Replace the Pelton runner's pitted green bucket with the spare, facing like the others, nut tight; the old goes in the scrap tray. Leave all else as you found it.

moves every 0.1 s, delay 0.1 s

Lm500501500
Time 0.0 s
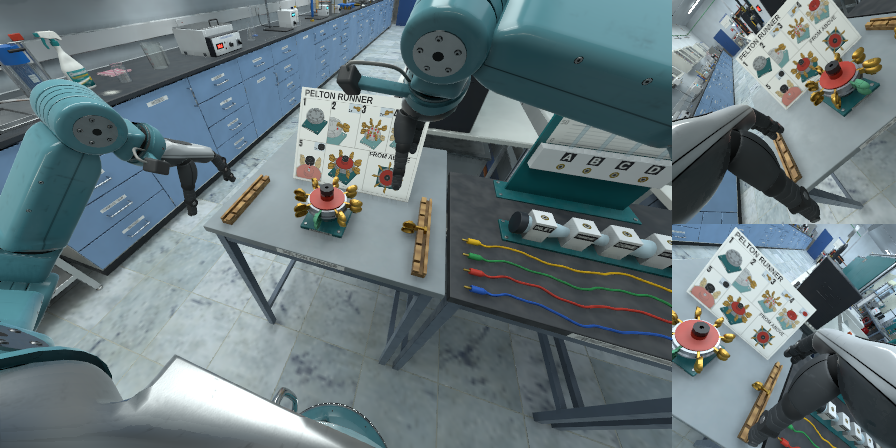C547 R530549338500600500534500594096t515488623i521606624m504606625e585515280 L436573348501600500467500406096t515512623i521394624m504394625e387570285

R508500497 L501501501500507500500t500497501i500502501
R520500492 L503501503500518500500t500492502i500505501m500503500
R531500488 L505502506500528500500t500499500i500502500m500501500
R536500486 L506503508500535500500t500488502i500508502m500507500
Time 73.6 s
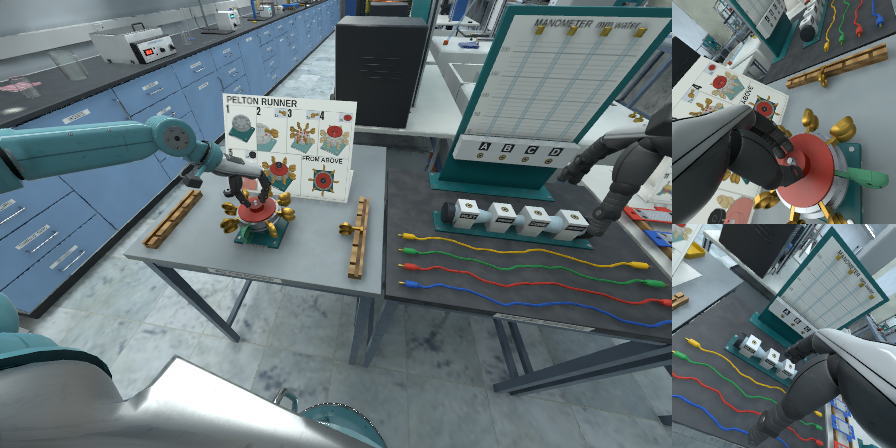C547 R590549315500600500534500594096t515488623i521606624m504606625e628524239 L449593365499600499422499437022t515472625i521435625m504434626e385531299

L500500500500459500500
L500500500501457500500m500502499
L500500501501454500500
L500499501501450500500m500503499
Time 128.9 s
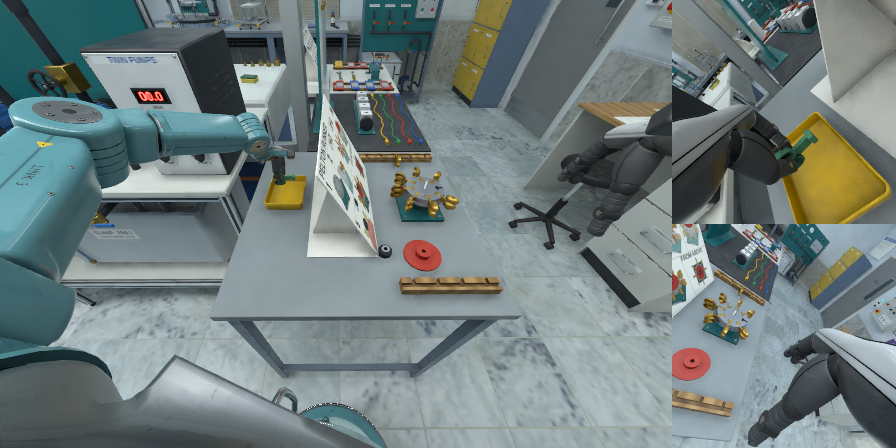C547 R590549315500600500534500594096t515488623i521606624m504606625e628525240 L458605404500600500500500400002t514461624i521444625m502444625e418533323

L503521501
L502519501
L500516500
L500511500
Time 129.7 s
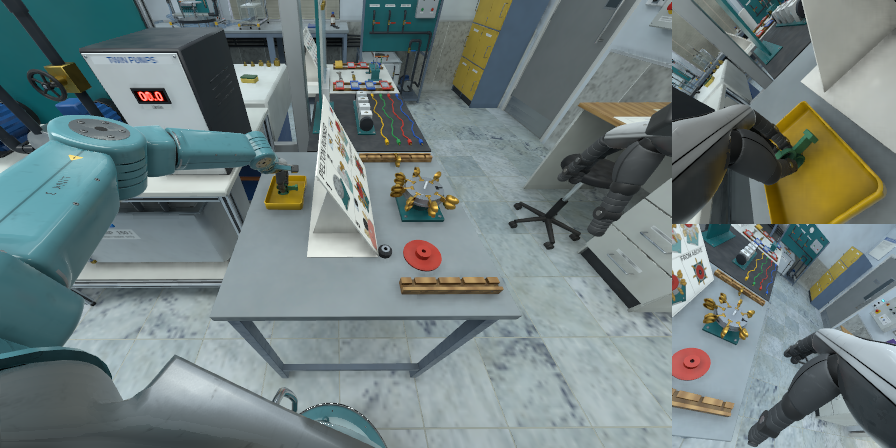C547 R590549315500600500534500594096t515488623i521606624m504606625e628525240 L459615405500600500500500400002t514461624i521444625m502444625e421539324

Lt500484493i499509496m503511494
Lt500494498i500503499m501503498
Lt500501500i500499500m499500500
Li500498500m499499500
Lt500501500i500498500m499498500
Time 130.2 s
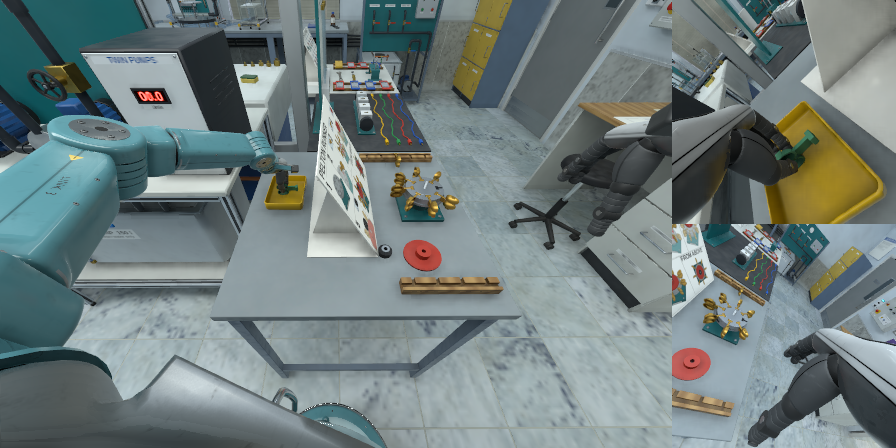C547 R590549315500600500534500594096t515488623i521606624m504606625e628525240 L459615405500600500500500400004t514463624i521443625m502443625e421539324

Lt500502500i500498500m500497500
Lt500506500i500494500m500494500
Lt501511500i500490500m501490500
Lm502492500
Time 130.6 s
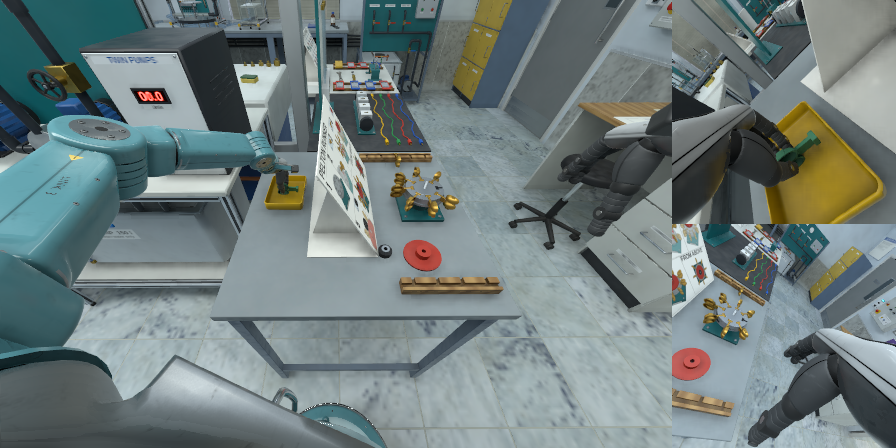C547 R590549315500600500534500594096t515488623i521606624m504606625e628525240 L459615405500600500500500400011t514466624i521439625m501440625e421538324

Li500496500
hold
Lm501500501
L500498500
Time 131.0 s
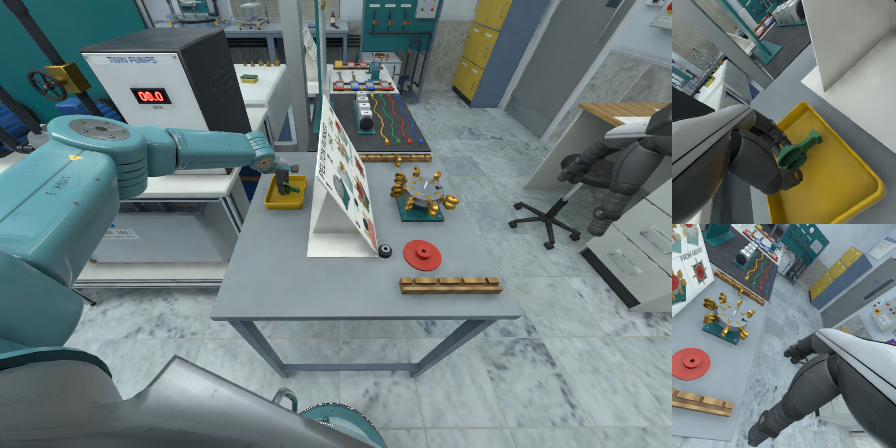C547 R590549315500600500534500594096t515488623i521606624m504606625e628525240 L459615405500600500500500400028t515475624i521431625m503432625e421538324

L500490499
L499479497
L495469489500499500500e483478494
L491464480500497500500
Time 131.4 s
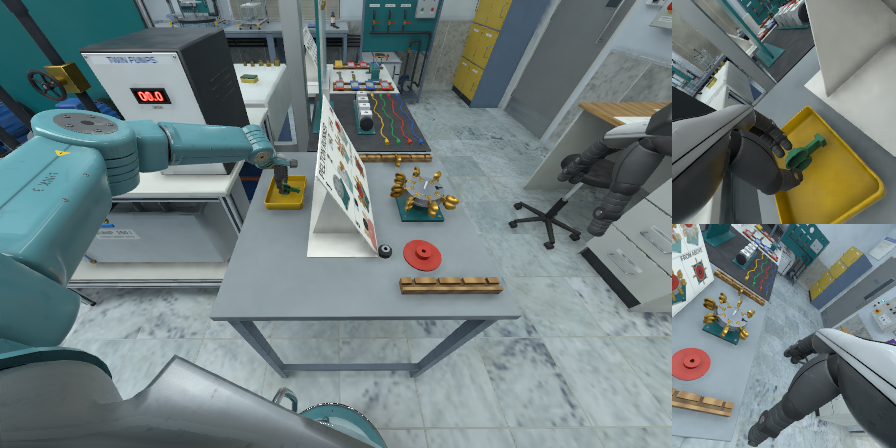C547 R590549315500600500534500594096t515488623i521606624m504606625e628525239 L458609404500600501500501400028t515475624i521431625m504432626e419536323

L488466468499496500500
L485471460499495500500
L483474456499495500500
L483475456499495500500
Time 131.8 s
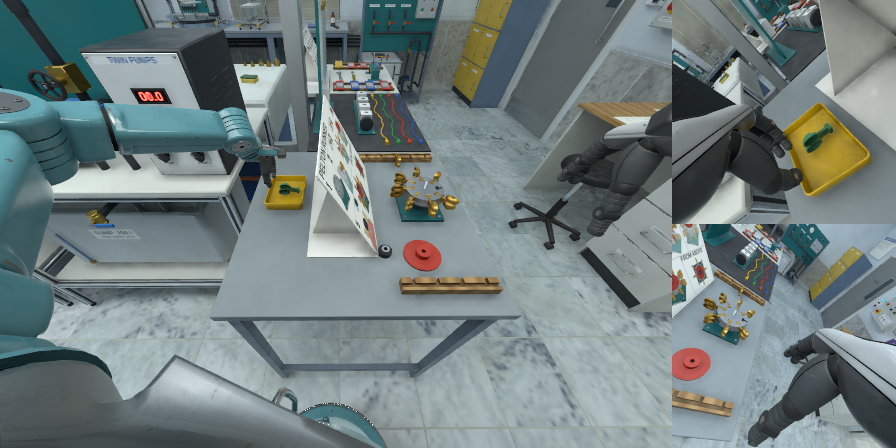C547 R590549315500600500534500594096t515488623i521606624m504606625e628525239 L452594388500600501507501400028t515475624i521432625m504432626e402527314

L483475457499495500500
L484476458499495500500
L487480465499496500500e477498478
L490485474499497500500e485499484
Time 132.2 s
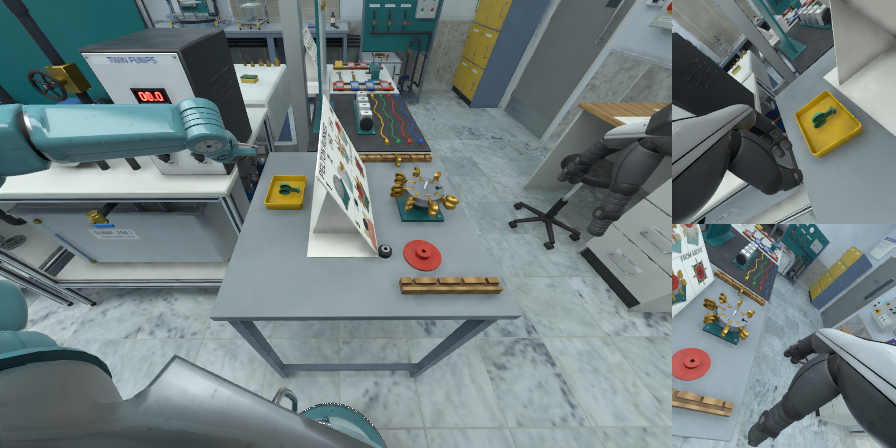C547 R590549315500600500534500594096t515488623i521606624m504606625e628525240 L446585373500600501513501401028t515475624i521432625m504432626e391526305

L494492485e492500492
Le498500497
hold
hold
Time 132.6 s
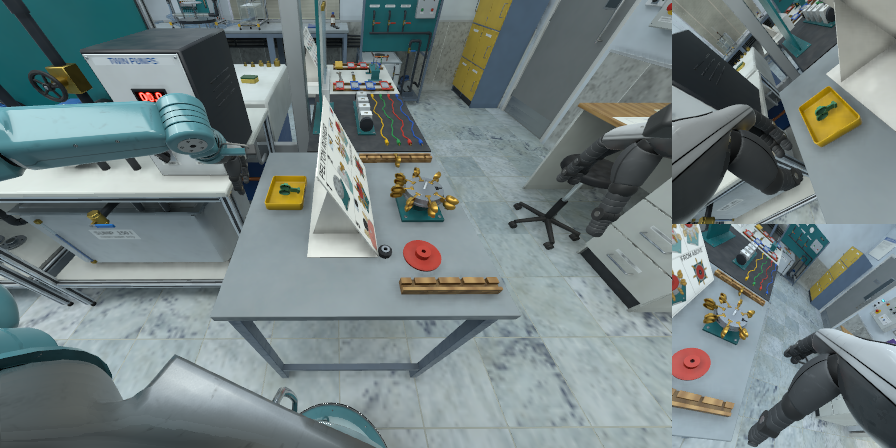C547 R590549315500600500534500594096t515488623i521606624m504606625e628525240 L444583367500600500515500401028t515475624i521432625m504432626e387527301

hold
B500499501
B499496504
B499491509
B498486513
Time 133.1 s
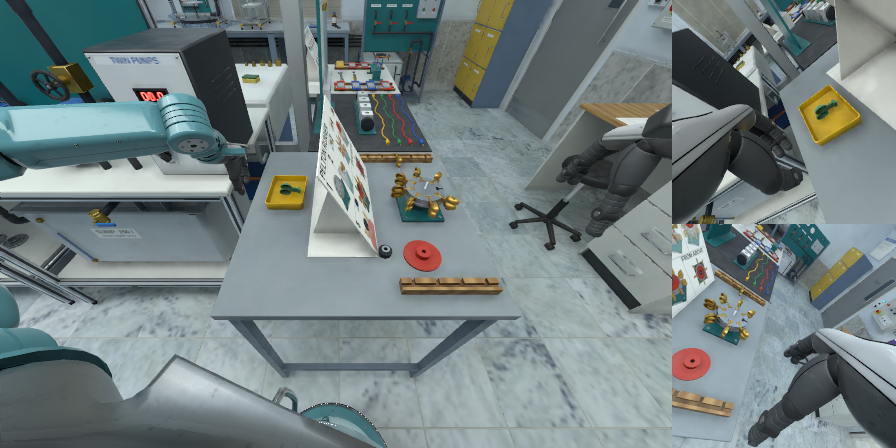C547 R591549315500600500534500594096t515488623i521606624m504606625e628525239 L444583367500600500515500401028t515475624i521432625m504432626e387526301

B498482517
B498478522
B497474527
B496469531
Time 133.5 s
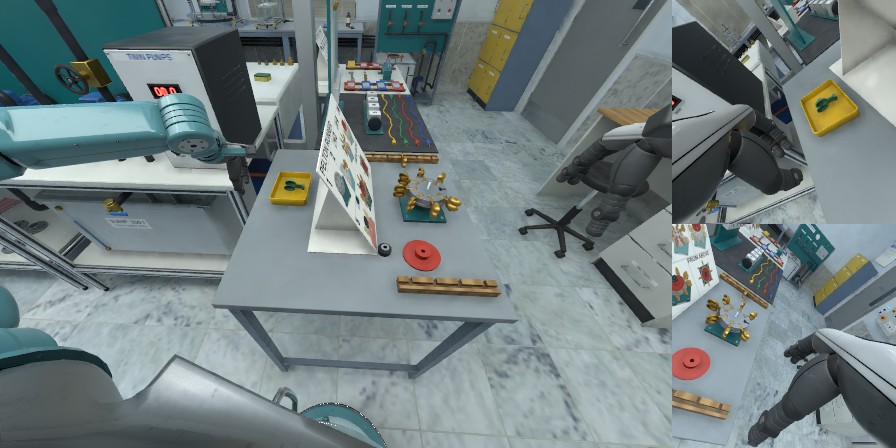C547 R591549315500600500534500594096t515488623i521606624m504606625e627525239 L444583367500600500515500401028t515475624i521432625m504432626e387527303

B496465535
B496461538
B496458542
B496454546
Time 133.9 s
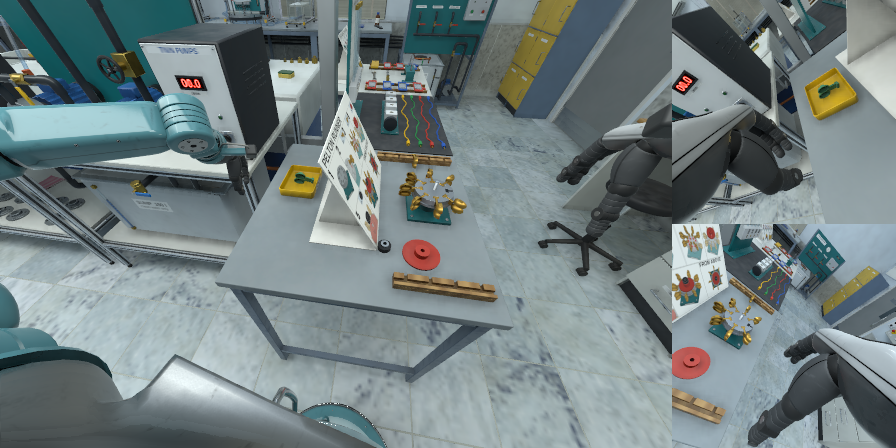C547 R591549315500600500534500594096t515488623i521606624m504606625e628525240 L444583367500600500515500401028t515475624i521432625m504432626e387527301

B496450550
B495447553
B495444556
B495441559
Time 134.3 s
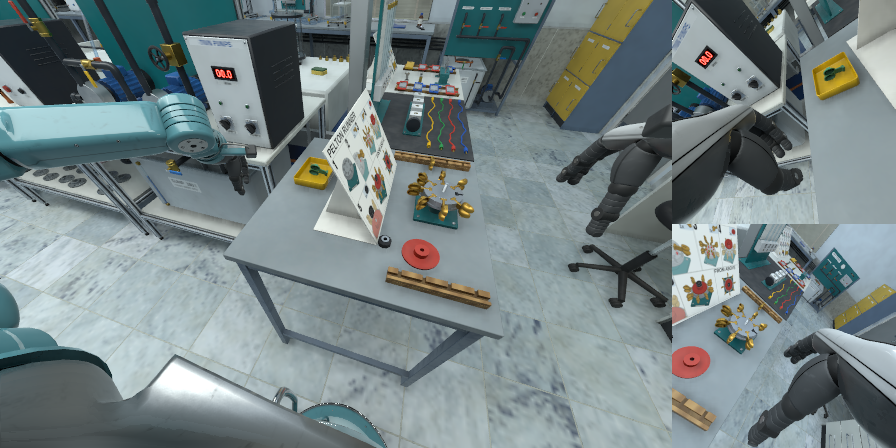C547 R590549315500600500534500594096t515488623i521606624m504606625e626525238 L444583367500600500515500401028t515475624i521432625m504432626e386527305

B495438562
B495435564
B495433566
B495432568
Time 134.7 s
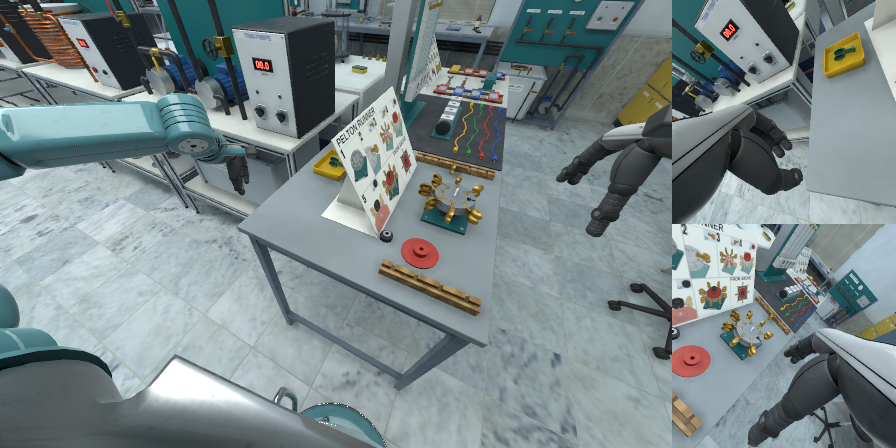C547 R591549315500600500534500594096t515488623i521606624m504606625e625525238 L444583367500600500515500401028t515475624i521432625m504432626e386527305

B495430570
B495428572
B495427573
B495426573
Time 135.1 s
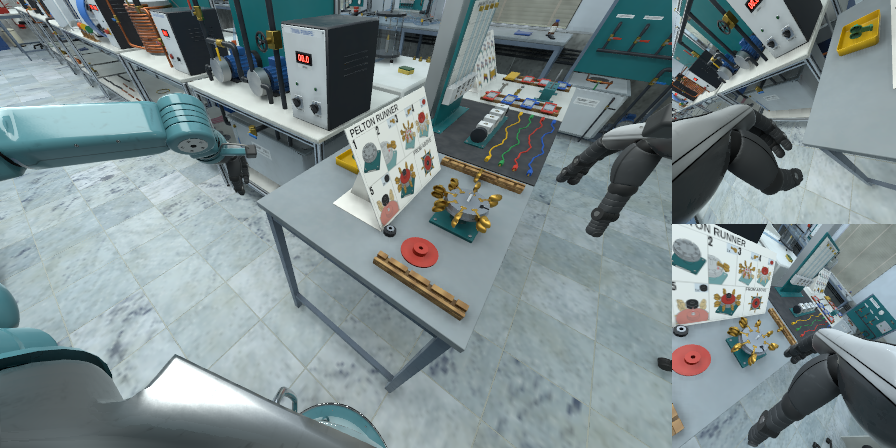C547 R590549315500600500534500594096t515488623i521606624m504606625e625525238 L444583367500600500515500401028t515475624i521432625m504432626e386527306

B495426574
B495426574
B494425574
B494425574
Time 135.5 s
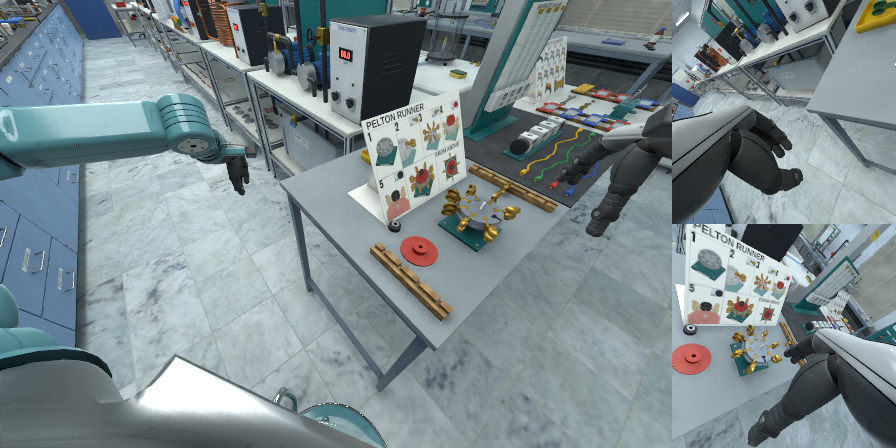C547 R591549315500600500534500594096t515488623i521606624m504606625e628525240 L444583367500600500515500401028t515475624i521432625m504432626e387527301

B495426574
B495427573
B495428572
B495429571
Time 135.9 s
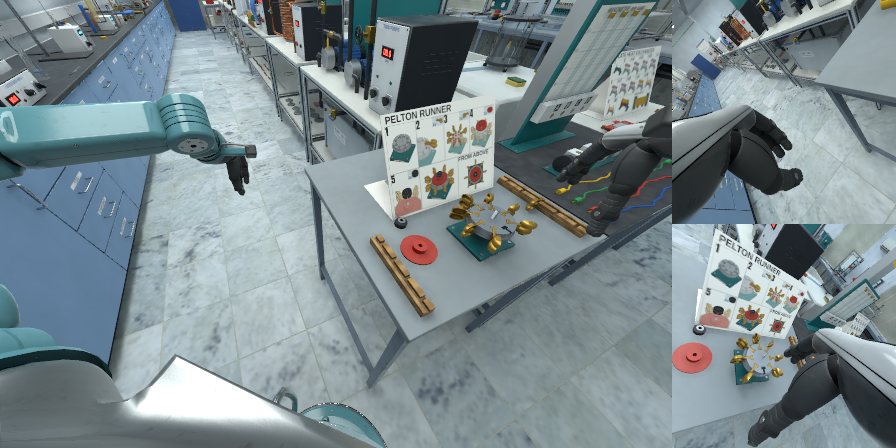C547 R590549315500600500534500594096t515488623i521606624m504606625e625525238 L444583367500600500515500401028t515475624i521432625m504432626e386527306

B495430569
B495432567
B495435565
B495437563
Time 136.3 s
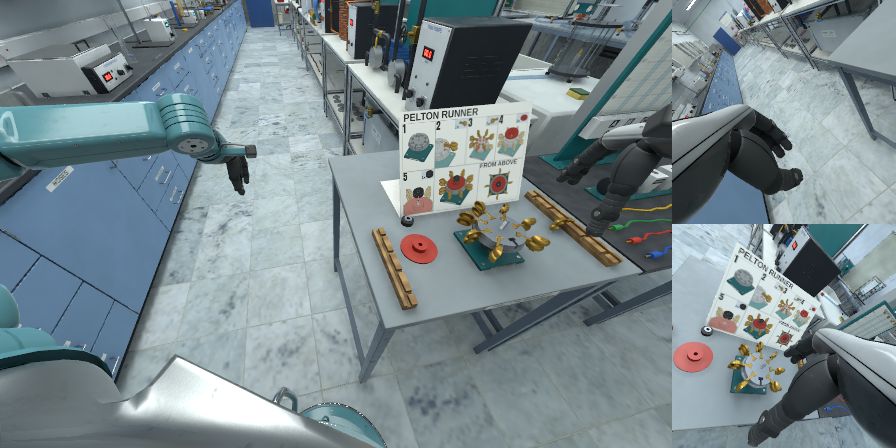C547 R590549315500600500534500594096t515488623i521606624m504606625e625525238 L444583367500600500515500401028t515475624i521432625m504432626e386527305

B495440561
B495443558
B495445554
B495448551
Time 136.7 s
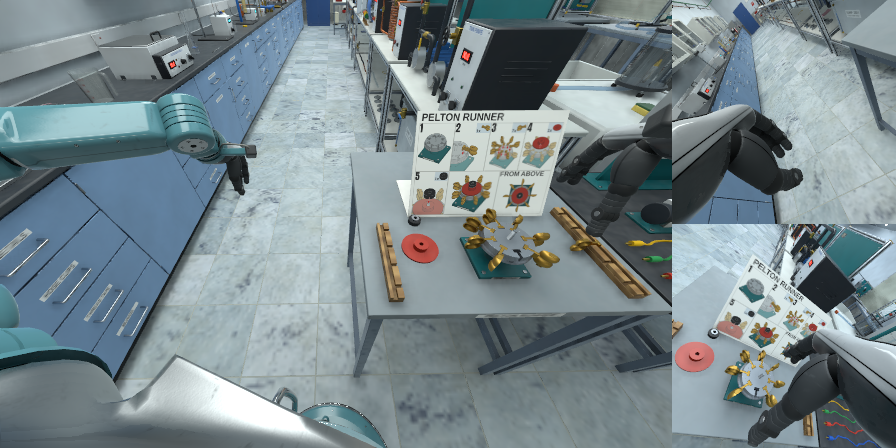C547 R590549315500600500534500594096t515488623i521606624m504606625e626525238 L444583367500600500515500401028t515475624i521432625m504432626e386527305

B496452548
B496456545
B496460541
B496463536
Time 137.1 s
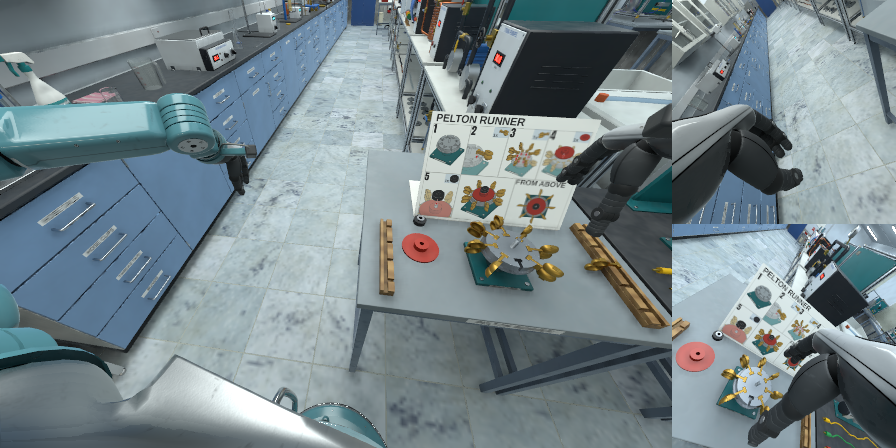C547 R590549315500600500534500594096t515488623i521606624m504606625e626525239 L444583367500600500515500401028t515475624i521432625m504432626e387527304

B496467532
B497472528
B497476524
B498480520
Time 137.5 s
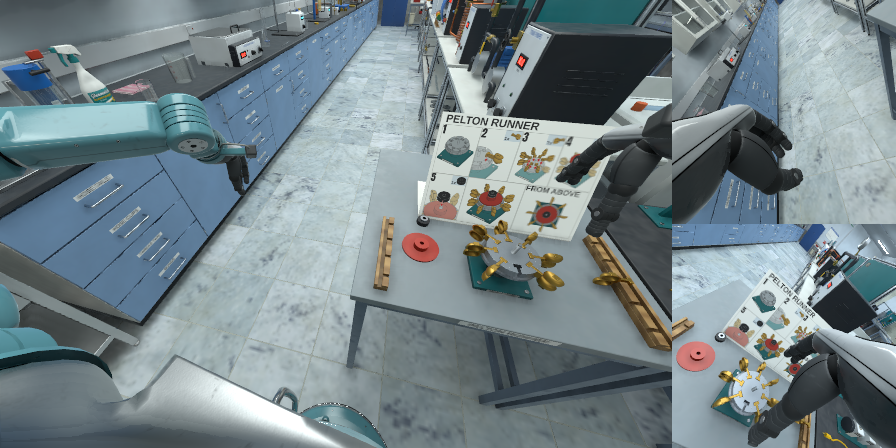C547 R590549315500600500534500594096t515488623i521606624m504606625e628525240 L444583367500600500515500401028t515475624i521432625m504432626e387527301

B498485516
B498489511
B499494506
B500497502
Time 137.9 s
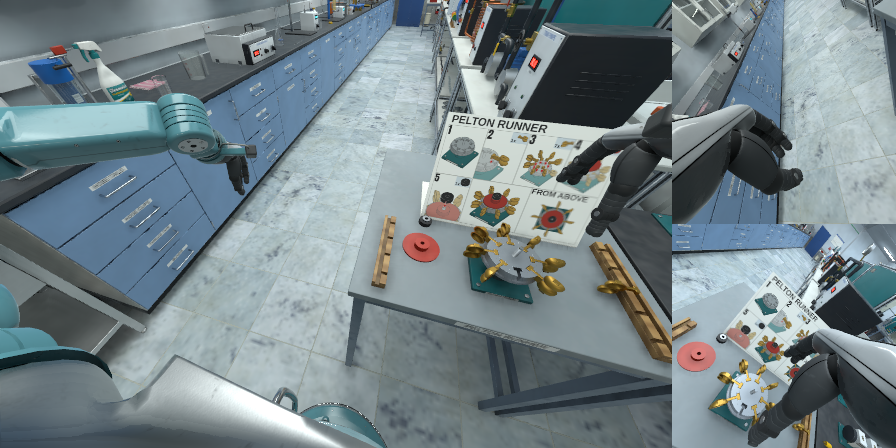C547 R590549315500600500534500594096t515488623i521606624m504606625e628525240 L444583367500600500515500401028t515475624i521432625m504432626e387527301

B500495500
B500488500
B501480500
B501473500
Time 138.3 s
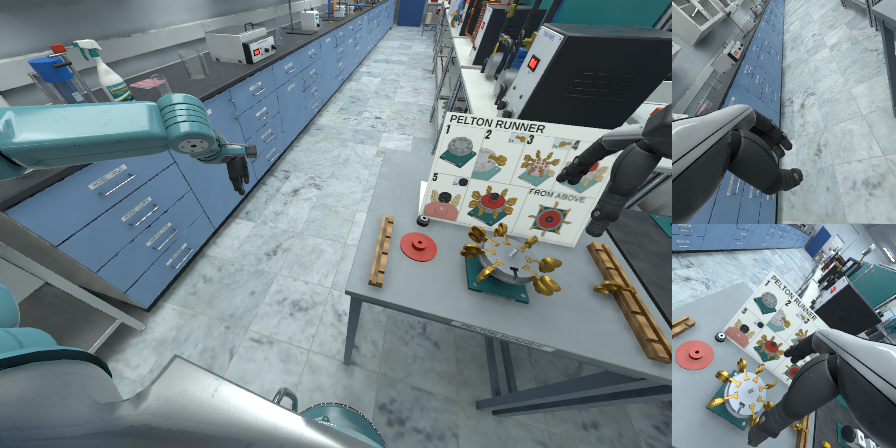C547 R591549315500600500534500594096t515488623i521606624m504606625e629525240 L444583367500600500515500401028t515475624i521432625m504432626e388527301

B501466500
B501459500
B501453500
B501448500
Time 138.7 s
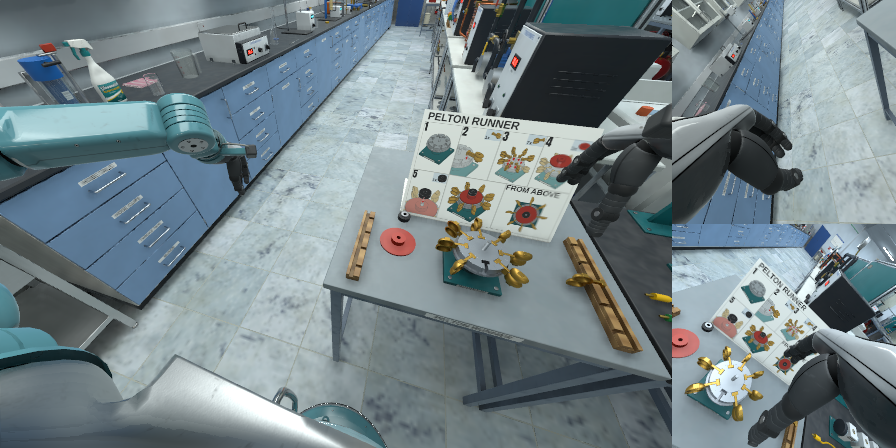C547 R591549315500600500534500594096t515488623i521606624m504606625e626525240 L444583367500600500515500401028t515475624i521432625m504432626e385527302

B501443500
B502439500
B502436500
B502433500
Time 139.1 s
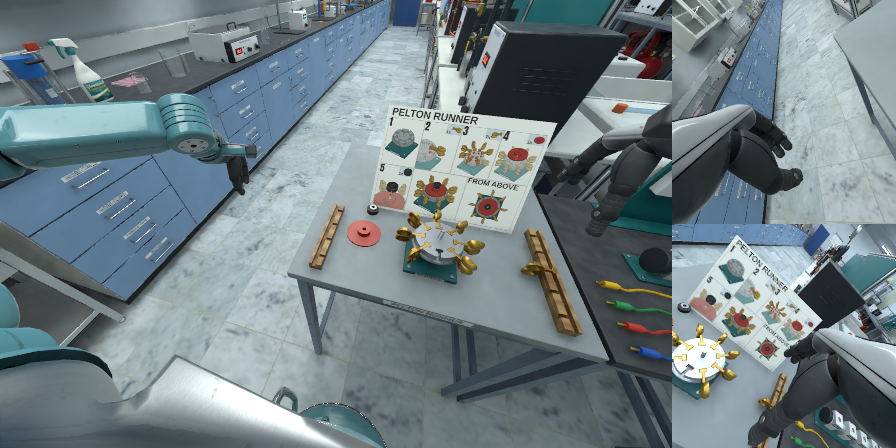C547 R591549315500600500534500594096t515488623i521606624m504606625e625525241 L444583367500600500515500401028t515475624i521432625m504432626e384527302

B502430499
B502429499
B502429500
B502429500
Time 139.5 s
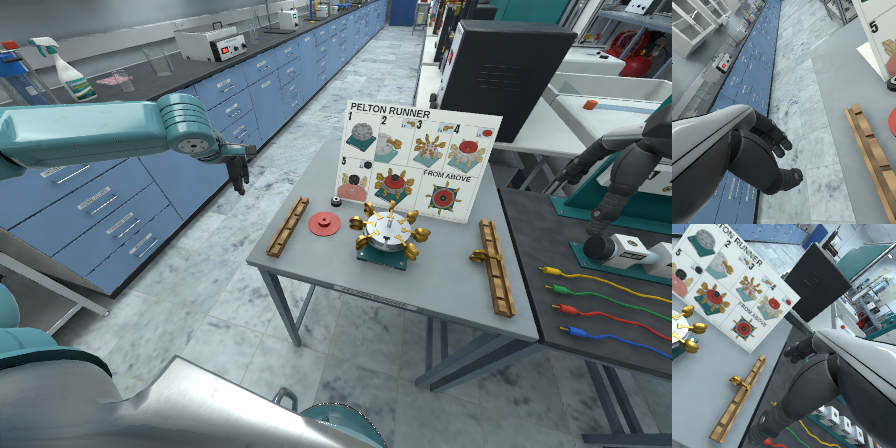C547 R590549315500600500534500594096t515488623i521606624m504606625e624525241 L444583367500600500515500401028t515475624i521432625m504432626e383527302

B502430500
B501431500
B501434500
B502438499
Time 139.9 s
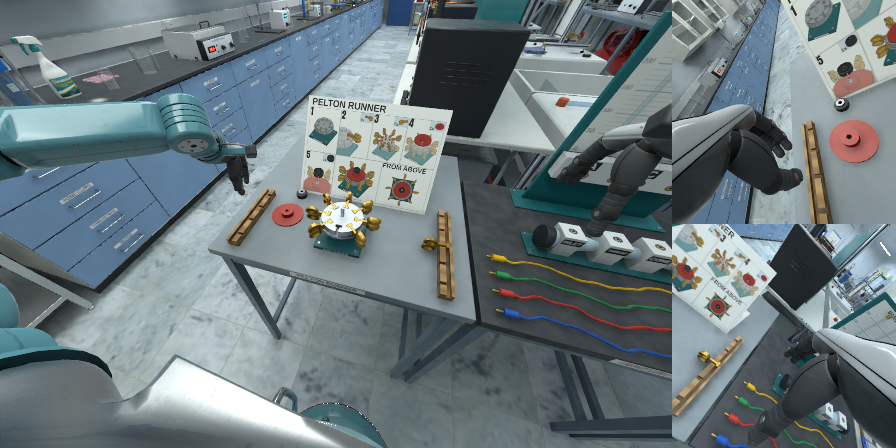C547 R590549315500600500534500594096t515488623i521606624m504606625e624525241 L444583367500600500515500401028t515475624i521432625m504432626e384526302

B502442499
B501446500
B501451500
B501458500
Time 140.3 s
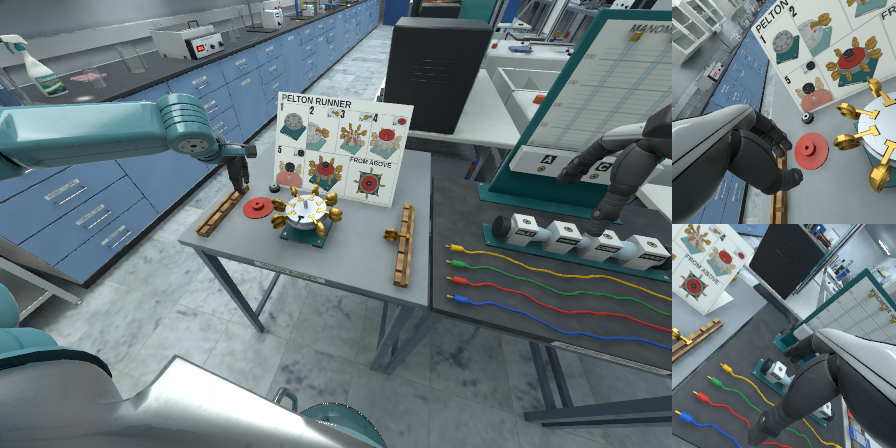C547 R590549315500600500534500594096t515488623i521606624m504606625e625525240 L444583367500600500515500401028t515475624i521432625m504432626e384526302

B501464500
B501471500
B501478500
B501485500
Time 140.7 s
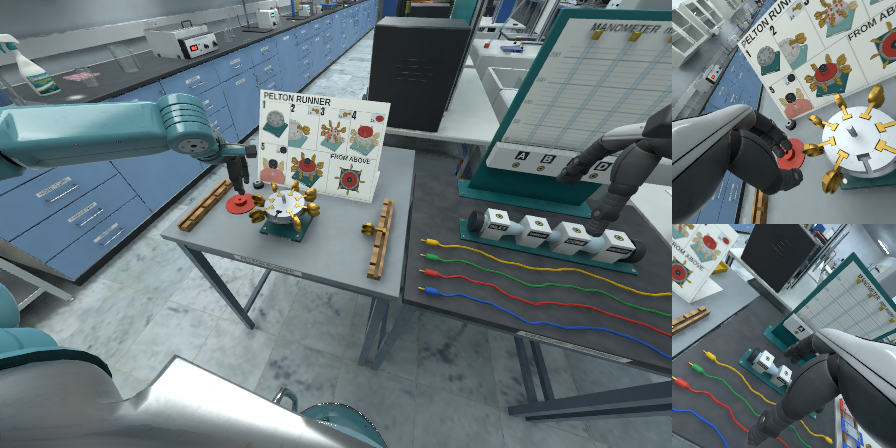C547 R590549315500600500534500594096t515488623i521606624m504606625e628525240 L444583367500600500515500401028t515475624i521432625m504432626e387526301

B500492500
hold
hold
hold
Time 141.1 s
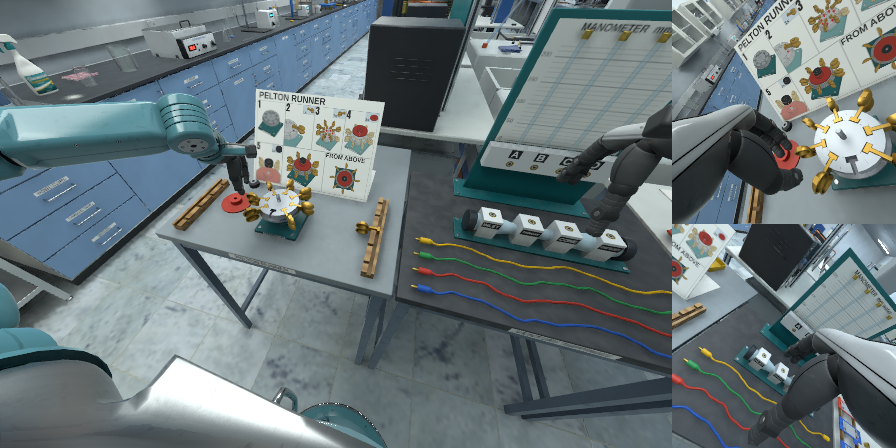C547 R590549315500600500534500594096t515488623i521606624m504606625e628525240 L444583367500600500515500401028t515475624i521432625m504432626e387526301

hold
hold
hold
L502500500
L512501499500502500500
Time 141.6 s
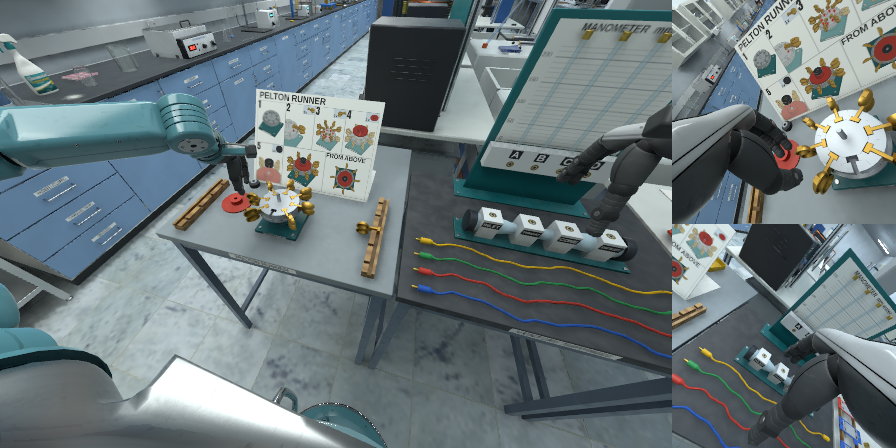C547 R590549315500600500534500594096t515488623i521606624m504606625e628525240 L444583367500600500515500401028t515475624i521432625m504432626e387527301

L524503498500504500500
L537504498500506500500
L546505497500507500500
L550506496500508500500e531491526
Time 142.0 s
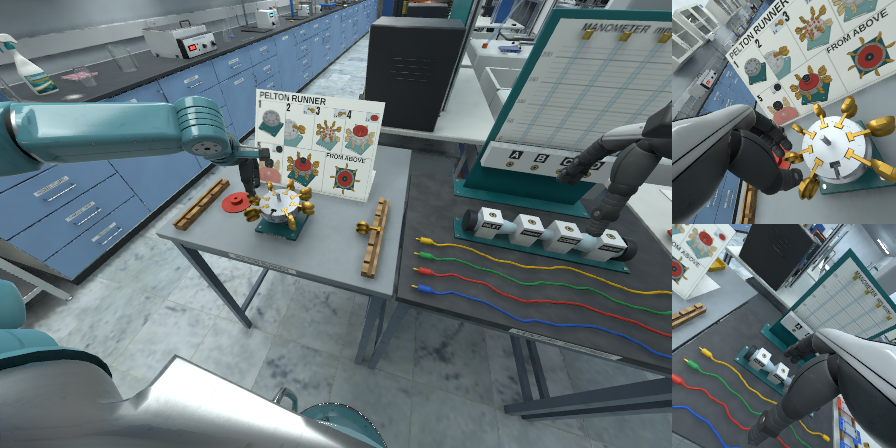C547 R590549315500600500534500594096t515488623i521606624m504606625e628525240 L456584367500600500509500400028t515475624i521432625m504432626e395525308

L551506496500508500500
L551505497500508500500
L551506496500508500500
L551506497500508499500
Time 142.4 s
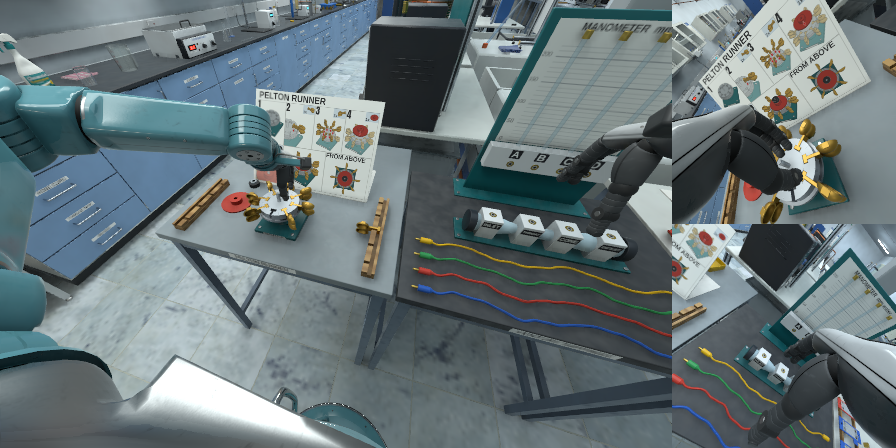C547 R590549315500600500534500594096t515488623i521606624m504606625e628525240 L477586365499600500497500400028t515475624i521432625m504432626e410522318

L551508497500508499500e539498517
L550511496500508500500
L549513496501508500500
L547518497500508500500
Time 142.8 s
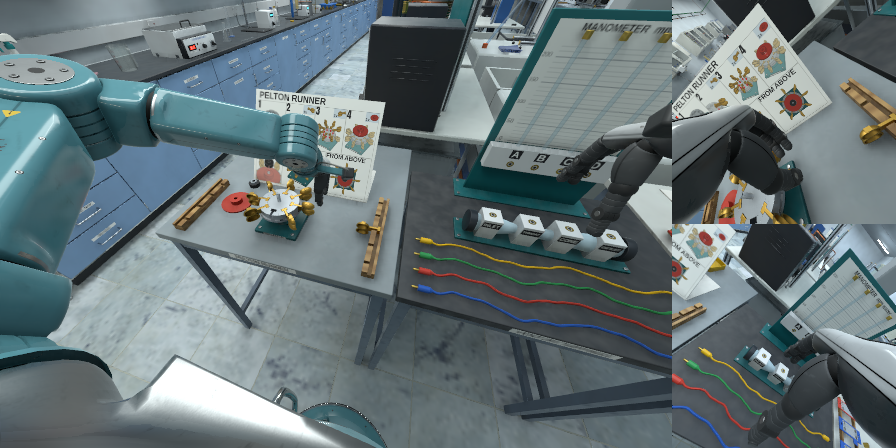C547 R590549315500600500534500594096t515488623i521606624m504606625e628525240 L498590363499600500486500401028t515475624i521432625m504432626e427523325

L546521497500507499500
L543524497500507499500e539514506
L538524497501506499500e534512503
L525522498501504500500
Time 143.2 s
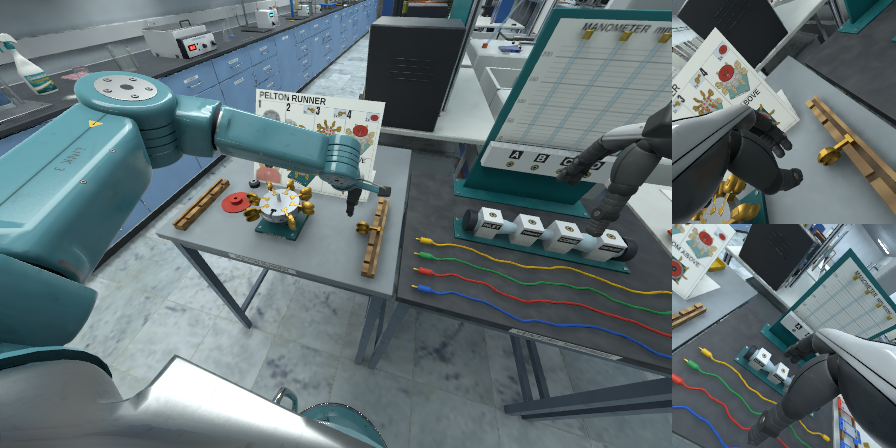C547 R590549315500600500534500594096t515488623i521606624m504606625e628525240 L517599362500600499476499403028t515475624i521432625m504432626e443529328

L513519499500502500500
L505511500
L502504500
hold
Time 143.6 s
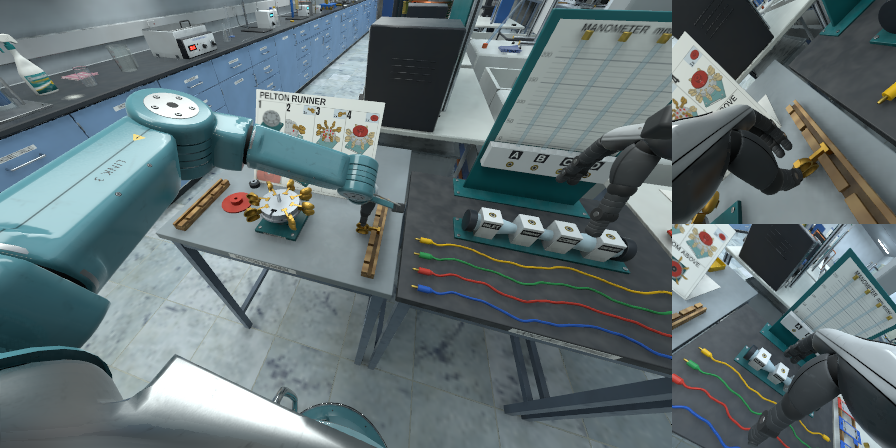C547 R590550315500600500534500594096t515488623i521606624m504606625e628525239 L523606362499600500473499404028t515475624i521432625m504432626e447532328

hold
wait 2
L500507500500501500500
L500514500
L499518499
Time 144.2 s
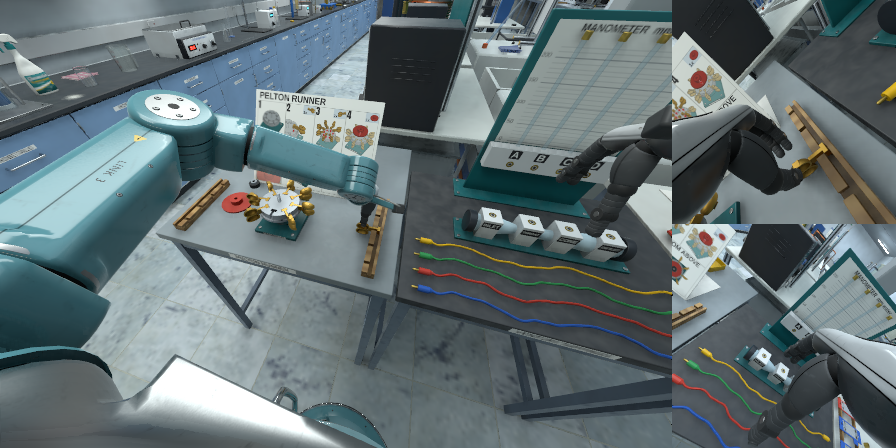C547 R591550315500600500534500594096t515488623i521606624m504606625e628525240 L523608362500600500472500404028t515475624i521432625m504432626e448534328

L499518500
L500517500
L500515500
L500510500
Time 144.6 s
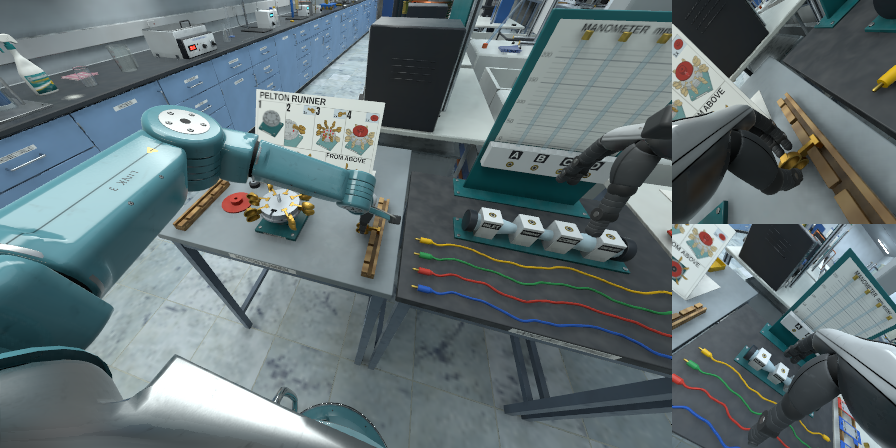C547 R591550315500600500534500594096t515488623i521606624m504606625e628525240 L523615362500600500472500404028t515475624i521432625m504432626e449539328

hold
hold
Lt500499501i500501501m500504500
Lt500497501i500503501m500506500
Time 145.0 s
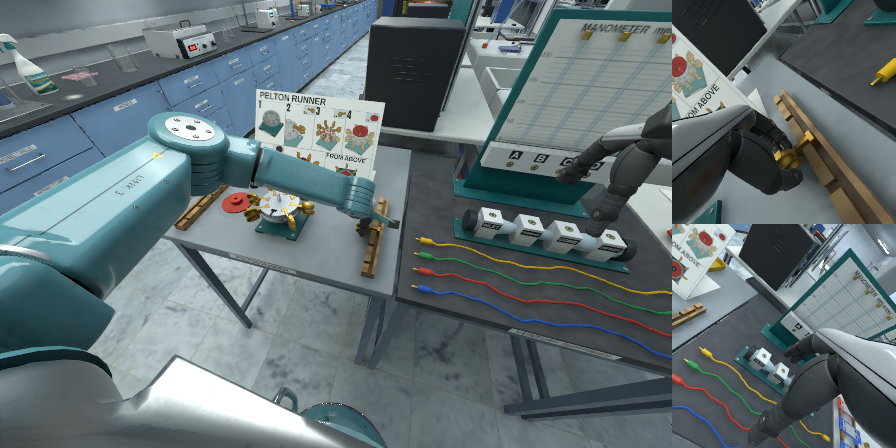C547 R591550315500600500534500594096t515488623i521606624m504606625e628525240 L523617362500600500472500404027t515475624i521432625m504433626e449539328

Lt501496500i500504500m500506499
Lt500494500i500507500m500506500
Lt500495500i500506500m500506500
Lt500496500i500506500m500505500
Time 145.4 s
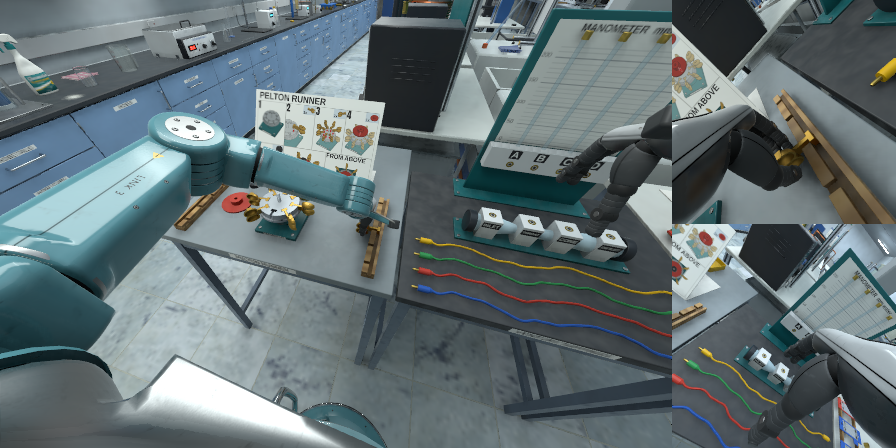C547 R590550315500600500534500594096t515488623i521606624m504606625e628525240 L523617362500600500472500404015t515469625i521438626m504441626e449539328

Lt500495500i500507500m500506500
Lt500495500i500506500m500506500
Lt500495500i500507500m500501500
Lt500497499i500503499m500502499
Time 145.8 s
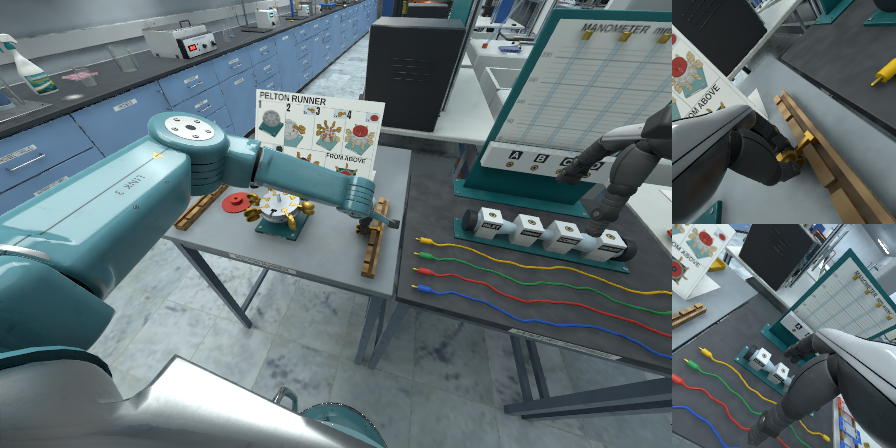C547 R590550315500600500534500594096t515488623i521606624m504606625e628525240 L523617362500600500472500404006t515466625i521444627m504445627e449539328

Lt501491497i500506497m500504498
Lt501485494i500509495m501507496
Lt501489496i500507497m501505497
hold
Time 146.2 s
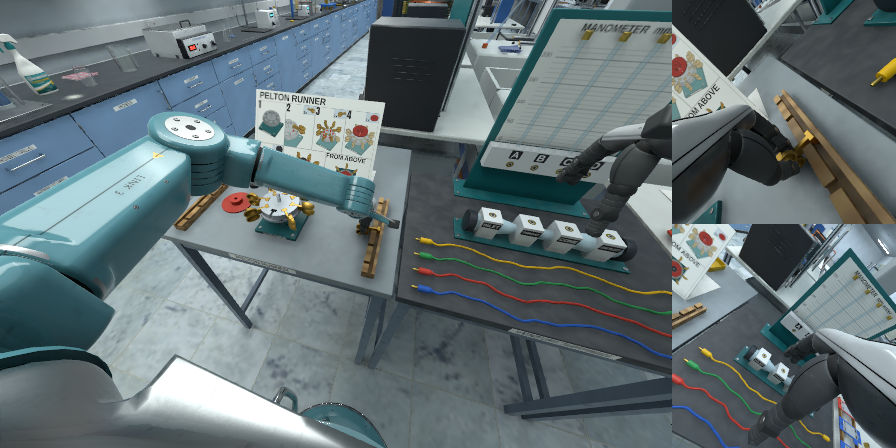C547 R591550315500600500534500594096t515488623i521606624m504606625e628525240 L522617362500600500472500404004t515464624i522446625m504445626e449539328

Lt501489497i499506498
Lm500506498
hold
Lt501488496i499507497
L499495500m500506497
L498485499500499500500t501487496e497488501
L493474499500496500500i499509497m501507497e493482501
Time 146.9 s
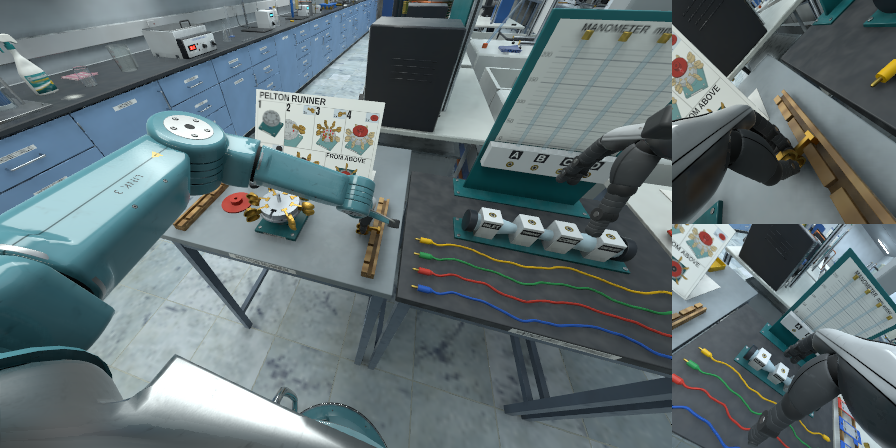C547 R590550315500600500534500594096t515488623i521606624m504606625e628525239 L522616362500600500472499404004t516464624i521445625m504444626e448539328

L485465498501491500500t501488495i499513495m501510495e487479501
L473462497501484500500t500488496e482478500
L465465497500478500500t500487495m500508496e480480499
L460466497500473500500t500485495i499510496e476479497
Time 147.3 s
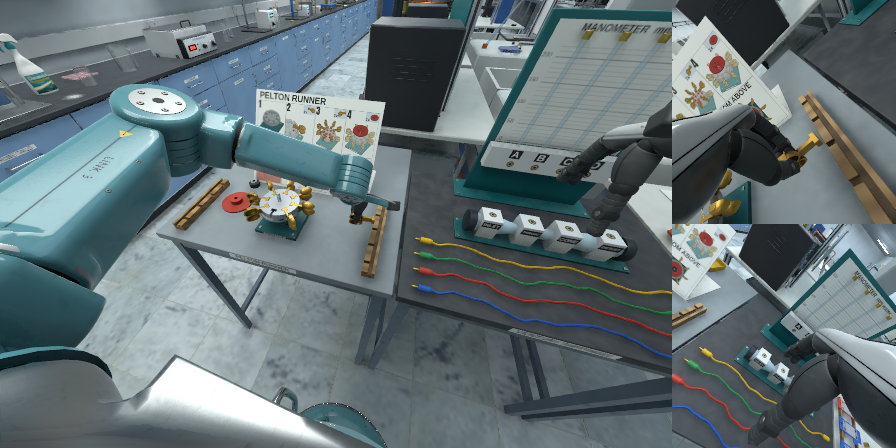C547 R590549315500600500534500594096t515488623i521606624m504606625e628525240 L515602361500600500488500401004t516464624i521445625m504445626e444531328

L455469495500471500500e477481496
L451474494500469500500
L448482495499467500500
L447489495499465500500
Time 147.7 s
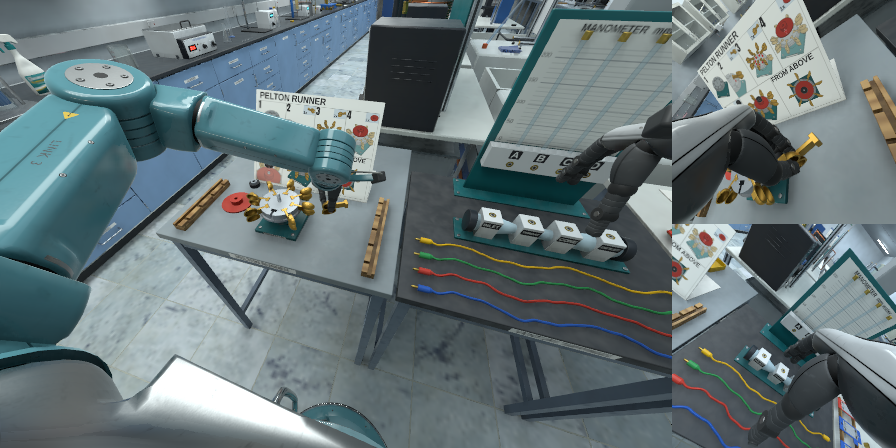C547 R591549315500600500534500594096t515488623i521606624m504606625e628525240 L493590358501600500536500407004t515464624i521446625m504445626e431524326

L445494494500464501500e479500495
L445498494500464501500e478500494
L444500494500464501500e477502493
L448504495499467502500e478505493
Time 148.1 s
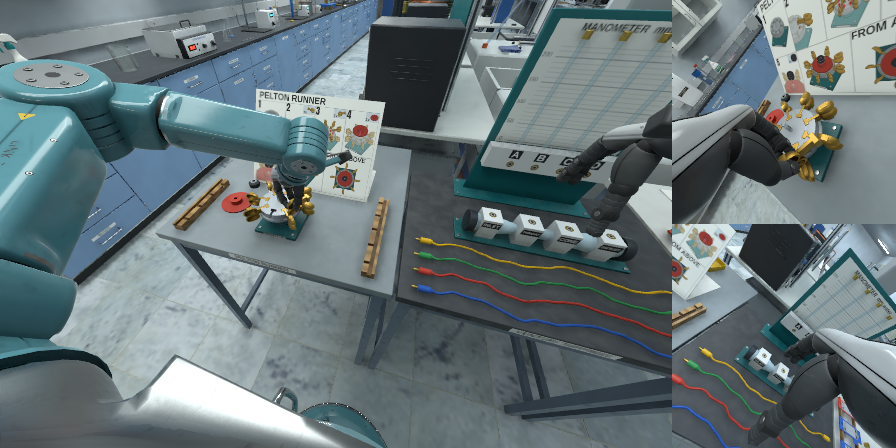C547 R590549315500600500534500594096t515488623i521606624m504606625e628525240 L470589356501600500577500436004t515464624i521446625m504445626e420524323

L456510496498472504500e486501495
L471516498496480505500e501498500
L487519500496490506500e509504504
L497515500496497505500e511507505
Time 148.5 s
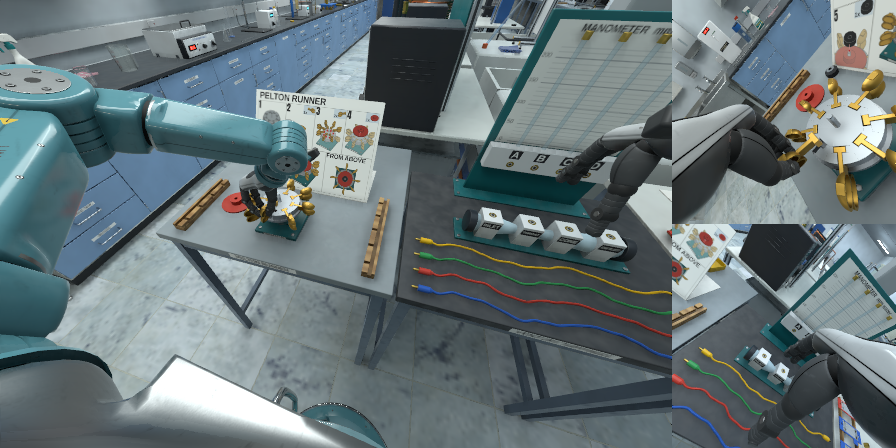C547 R591549315500600500534500594096t515488623i521606624m504606625e628525240 L457594355496600496592502460004t515464624i521446625m504445626e418524322

L500508500e507504503
hold
hold
hold
